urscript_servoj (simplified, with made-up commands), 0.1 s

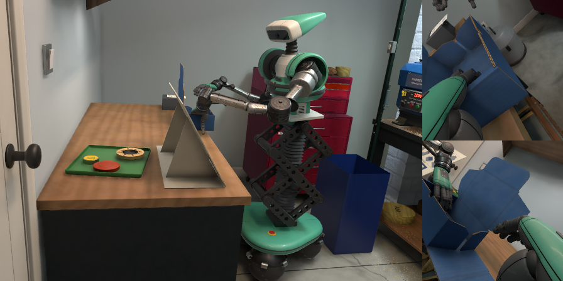R joints -9 31 20 125 88 -55 -48, 449 -227 930, 45 43 -78, 56 55 62, 96, tips 15 -12 123, 21 106 124, 4 106 125, -12 107 122, -28 104 102. L joints 57 39 -50 84 93 -75 -64, 519 118 846, 5 -5 -100, 6 100 -5, 96, tips 15 34 109, 21 -127 110, 4 -127 111, -12 -128 108, -30 -123 86. Torso joints 237. Base. Camera 854 1798 1303, -22 -93 -28, -98 20 8
right: servoj([-0.1615, 0.5369, 0.3494, 2.1838, 1.5405, -0.9525, -0.8382])
right: rq_move(0)
right: set_thumb([0.015, -0.012, 0.123])
right: set_index([0.021, 0.106, 0.124])
right: set_middle([0.004, 0.106, 0.125])
right: set_ring([-0.012, 0.107, 0.122])
right: set_little([-0.028, 0.104, 0.102])
left: servoj([0.9933, 0.6817, -0.8785, 1.4731, 1.6157, -1.3147, -1.1207])
left: rq_move(0)
left: set_thumb([0.015, 0.034, 0.109])
left: set_index([0.021, -0.127, 0.110])
left: set_middle([0.004, -0.127, 0.111])
left: set_ring([-0.012, -0.128, 0.108])
left: set_little([-0.030, -0.123, 0.086])
set_torso([0.237])
set_base([0.000, 0.000, 0.0000])

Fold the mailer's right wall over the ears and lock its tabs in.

right: servoj([-0.3031, 0.3648, 0.4213, 2.2102, 1.6181, -0.8772, -1.0263])
right: set_little([-0.028, 0.105, 0.102])
left: servoj([0.9837, 0.6785, -0.8903, 1.4607, 1.5991, -1.3053, -1.1325])
left: set_thumb([0.015, 0.034, 0.108])
left: set_middle([0.004, -0.128, 0.110])
left: set_ring([-0.012, -0.128, 0.107])
set_base([0.000, 0.000, -0.0002])
